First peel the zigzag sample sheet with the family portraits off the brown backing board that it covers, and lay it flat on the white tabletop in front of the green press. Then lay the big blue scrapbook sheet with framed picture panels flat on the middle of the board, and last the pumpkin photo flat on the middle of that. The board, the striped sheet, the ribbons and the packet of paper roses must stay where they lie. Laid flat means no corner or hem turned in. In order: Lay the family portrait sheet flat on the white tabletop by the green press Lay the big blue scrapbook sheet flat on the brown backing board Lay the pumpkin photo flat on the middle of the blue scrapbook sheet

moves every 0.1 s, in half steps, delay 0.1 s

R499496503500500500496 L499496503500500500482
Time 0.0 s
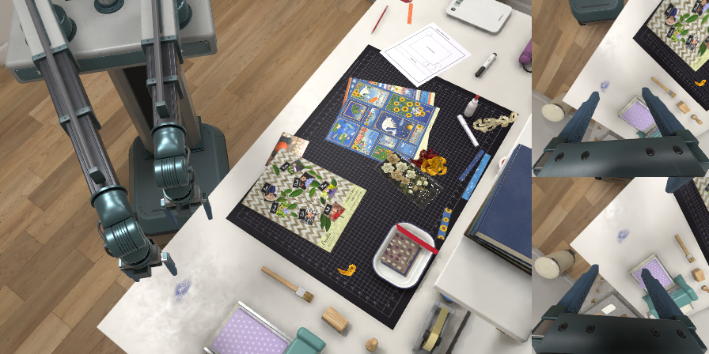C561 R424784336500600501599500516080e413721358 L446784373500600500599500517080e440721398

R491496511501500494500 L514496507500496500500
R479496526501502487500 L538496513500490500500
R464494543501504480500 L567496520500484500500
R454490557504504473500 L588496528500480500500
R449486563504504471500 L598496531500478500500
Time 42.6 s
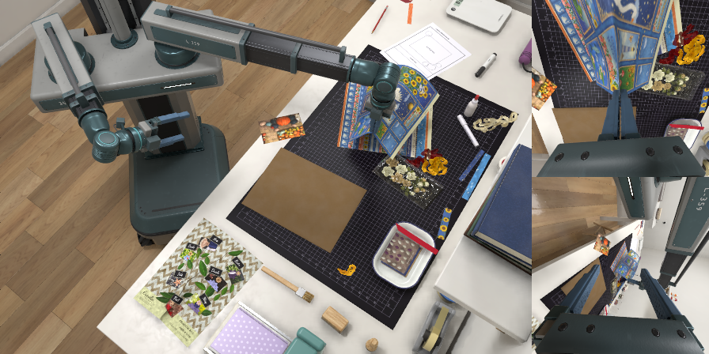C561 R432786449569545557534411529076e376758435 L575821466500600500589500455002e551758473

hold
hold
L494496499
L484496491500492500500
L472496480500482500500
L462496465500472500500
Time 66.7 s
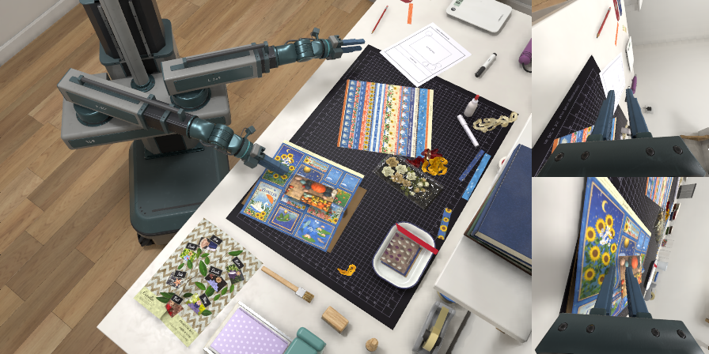C561 R504849443580556478554417485017e430813467 L576832569588529537527404512020e497813539

hold
hold
R494480502497500492540
R489460502495500482540
R479440504493500471540
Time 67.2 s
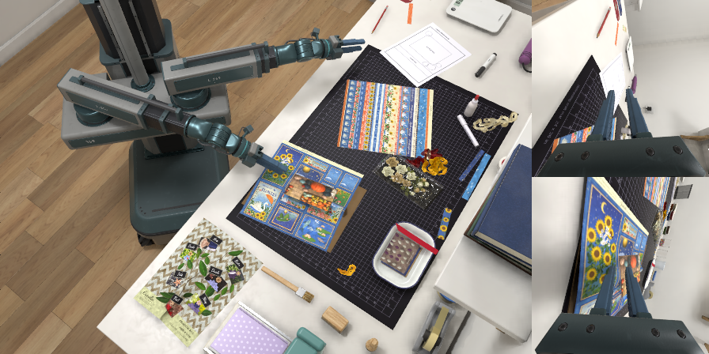C561 R503847444582552477551415486017e429813467 L576832569588529537527404512020e497813539

R470426506491500465540
R450418512490500463532
R438418515490500463500
R440434514493502471500
R453452510494502480500
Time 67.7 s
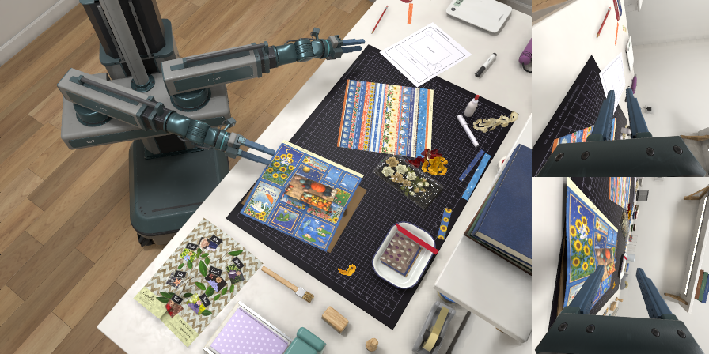C561 R492829446594524475523403493060e412813472 L576832569588529537527404512020e497813539

R476474507496500491500
hold
hold
hold
R497496499
R497490499e500492500 L498488501e500492500
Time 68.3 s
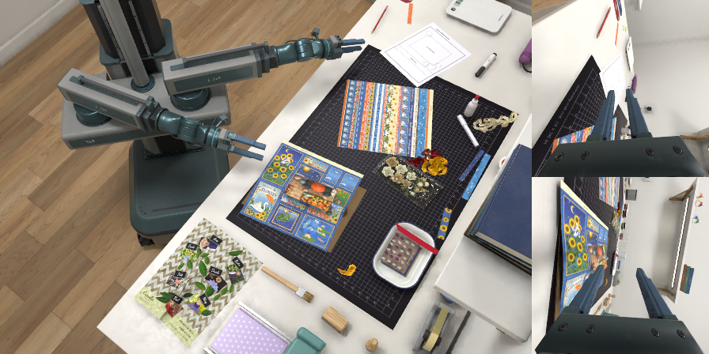C561 R488825448595517474517402496060e405813474 L576832569588529537527404512020e497813539

R497476499e500480500 L498476501e500480500
R498462501e500464500 L497462499e500464500
R497450499e500458500 L497450499e499458498
R499440498e500454500 L499438498e499454498
R499438498e500454500 L499436498e499454498
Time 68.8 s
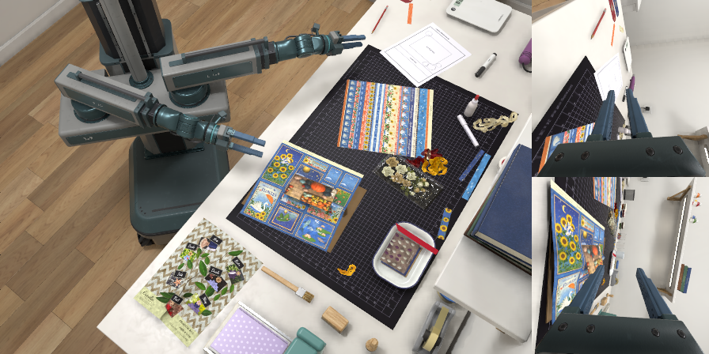C561 R487818448595517474517402496060e405807474 L576826569588529537527404512020e497807539

R498440501501500502500e500454500 L499440498e499454498
R498446501e500454500 L498446501e500454500
R497448499e500454500 L498448501e500454500
R497446499e500454500 L497444499e500454500
R497448499e500454500 L497446499e500454500
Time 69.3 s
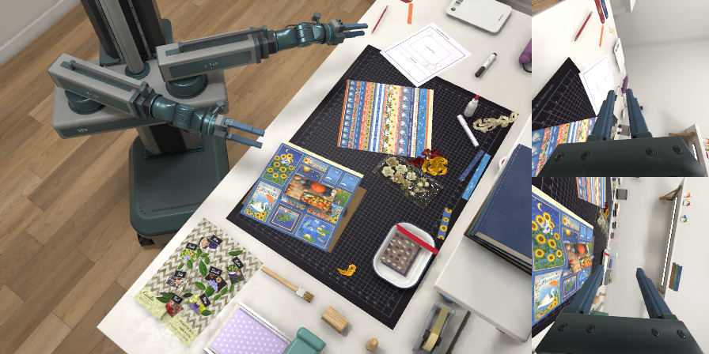C561 R488805448595516474515401496060e405794474 L576812569588528538525404511020e497794539

R497448499e500454500 L497446499e500454500
R500450500e500454500 L498450501e500454500
R499456498e502454499 L498456501e503454501
R497470499e500466500 L497468499e503466501
hold
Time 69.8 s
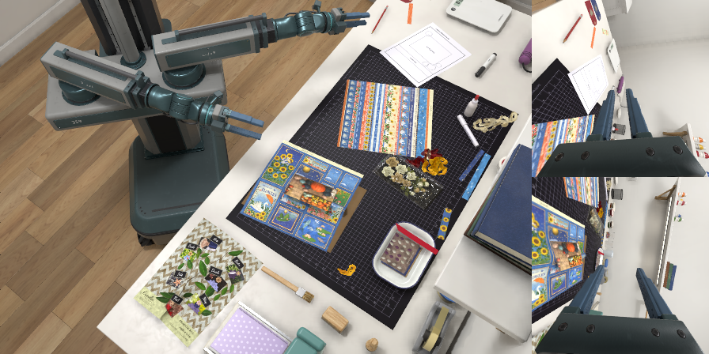C561 R488793448595517474516401496060e405782474 L576800569588529537526404511020e497782539

hold
hold
hold
L498498497500500500540
R493502493501496502500 L494508477498496504540
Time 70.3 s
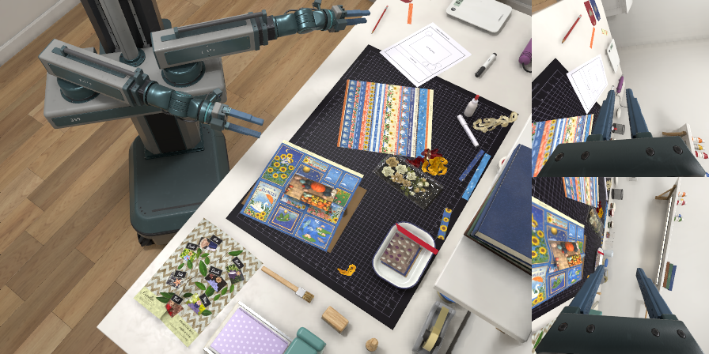C561 R487791447595518474517402495060e405780474 L576799569588529537527404512020e497780539

R487504487501492502500 L489520452495494511540
R478508478501488504500 L483532425494490516540
R472510476501484504500 L479540411492488520500
R466512475502484506500 L478544402490488521500
R463512477502484506500 L479544401487488521500
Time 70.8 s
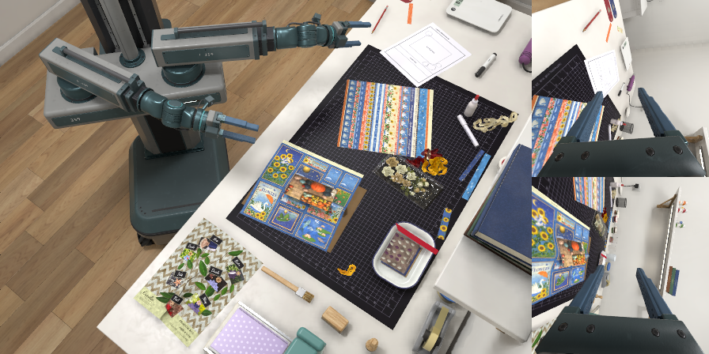C561 R483793443596521483521402496060e402780468 L573806553581541542537409519066e497780527

R458512477500484507500 L479544401487486521500
R456510477499482506500 L478544399487486521500
R455510480501484504500 L478544399487488521500
R453510481502484506500 L478544399486488522500
R451510485500486507500 L479540401486488522500
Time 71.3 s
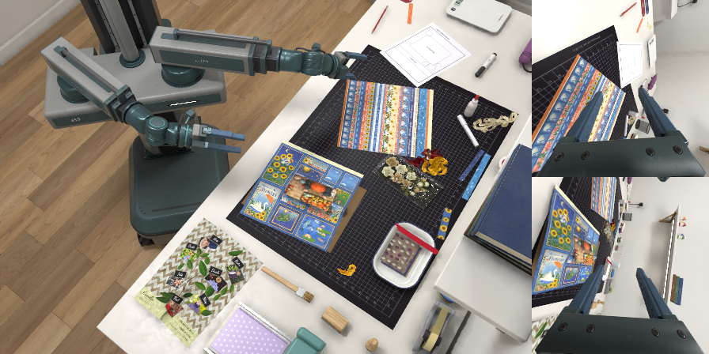C561 R473796438597525497525403499060e394780457 L568817529568558545548418532066e501780505

R451510487499486506500 L478538399485486520500
R450510490499486506500 L477538397485486520500
R450510490499484506500 L477536397485488520500
R448510491499484506500 L478536395482488519500
R448510494499486506500 L479534394482486519500
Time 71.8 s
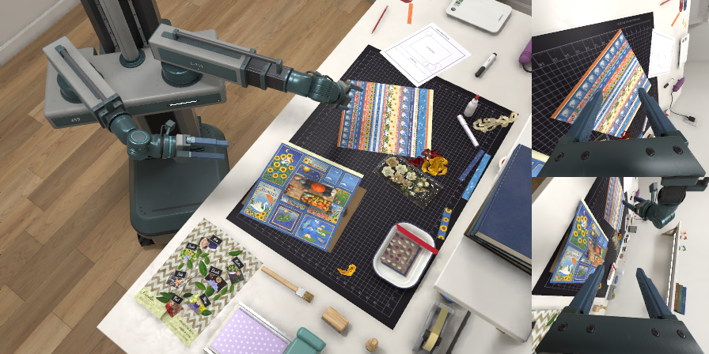C561 R460800435594531511531405504060e385780448 L563828500549576543557435550066e508780484

R447510497499486506500 L479532394482486519500
R447510500499486506500 L478528395482486519500
R447508500501486504500 L476526396481486518500
R448508501499486506500 L478524395481486518500
R447510504499486506500 L477524390478486517500
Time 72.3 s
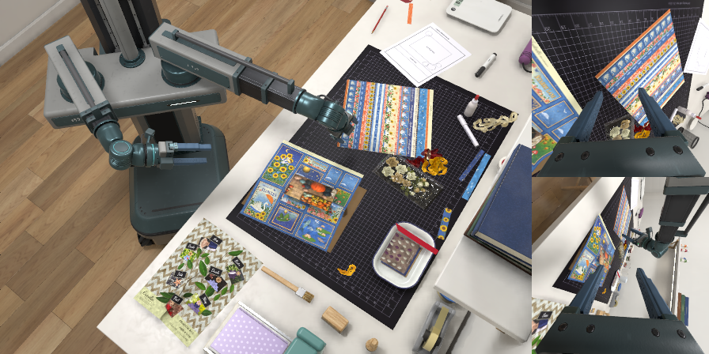C561 R446802434591535522534406508060e377780442 L557836472530589535558454567066e516780464

R448510506499486506500 L477520390478486517500
R447510507499486506500 L475518391478486517500
R447510507499484506500 L477514390477486516500
R446510502496484505500 L477512390477484516500
R447510497496484505500 L476508389477484516500
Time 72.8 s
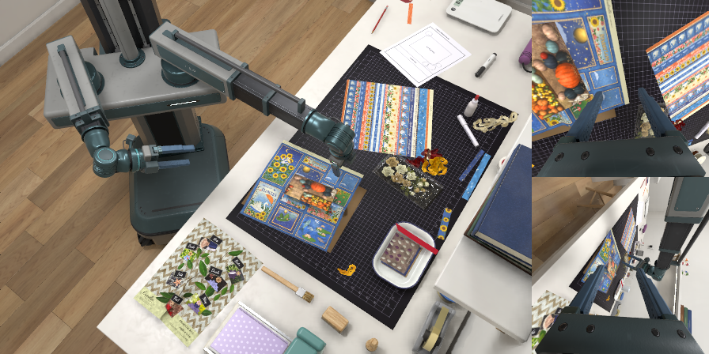C561 R433805435585540533537408514060e369780438 L552841443513597520554476581066e522780446

R450510493497484507500 L476506389476486514500
R451510492499484506500 L476504393477486513500
R461508492498486504500 L481500414481488511500
R472506495498490504500 L487498441486492507500
R484502498 L493496471
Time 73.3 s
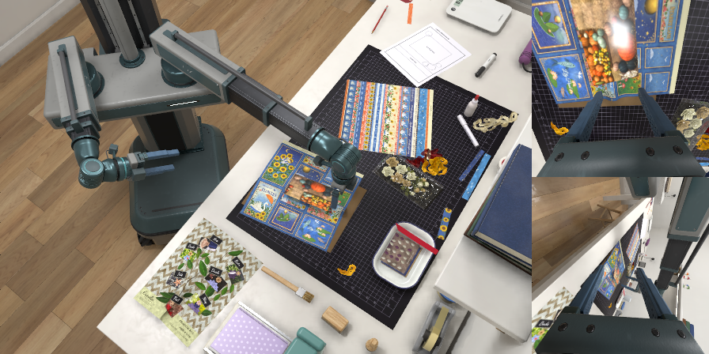C561 R421808433579544543539410521060e363780430 L547843417501600503545497589066e526780431

hold
hold
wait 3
R498498504
hold
R499498503
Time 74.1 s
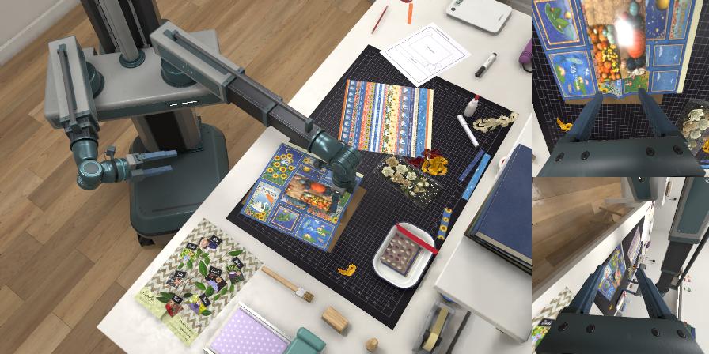C561 R420809433578545544539411522060e363780429 L546843414500600501544500590066e526780430

hold
hold
L499498503
R498508501e500510500 L499506503e501510502
R498524501e500528500 L498524501e501528502
R498540501e500542500 L498540501e500542500
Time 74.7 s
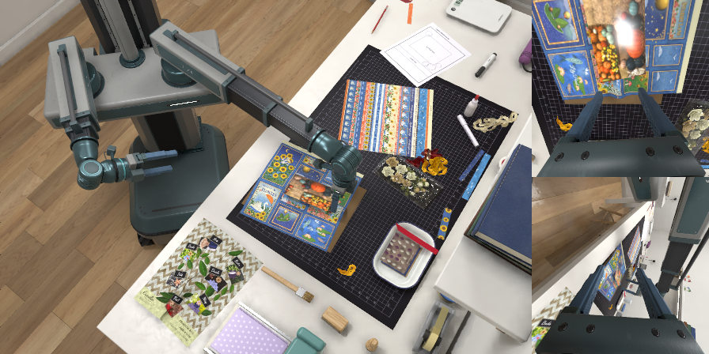C561 R420809433578545544539411522060e363781429 L546844415500600500544500590066e526781430

R498546501e500546500 L498546501e500546500
R497540502e500544500 L498540501e500544500
R498526504e500530500 L498526501e500530500
hold
R498498501
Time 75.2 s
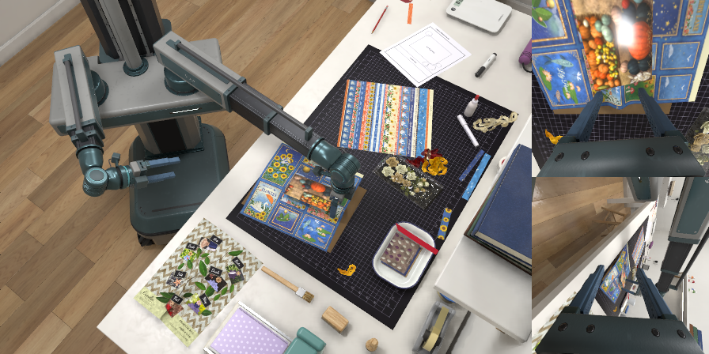C561 R420820433578545544539411522060e363791429 L546854414500600501544500590066e526791430

hold
R498498501
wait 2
L495496503
L490496507
L484496508
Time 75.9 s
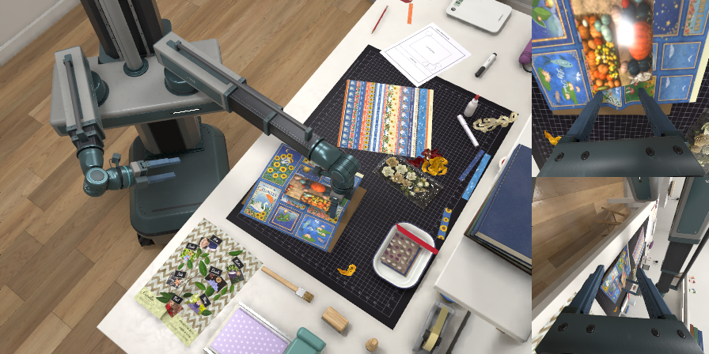C561 R420820433578545544539411522060e363791429 L546854415500600501544500590066e526791430

L481496508
L480496506
L480496506
L480496506
L480496506
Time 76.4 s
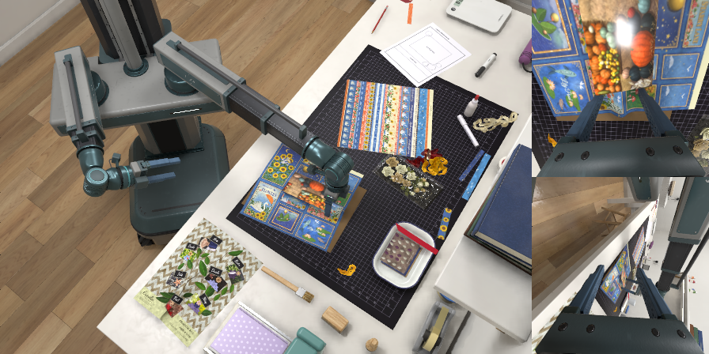C561 R420820433578545544539411522060e363791429 L542854416500600500544500590066e522791432

L480496506
L480496506
L482496505
L488496503
hold
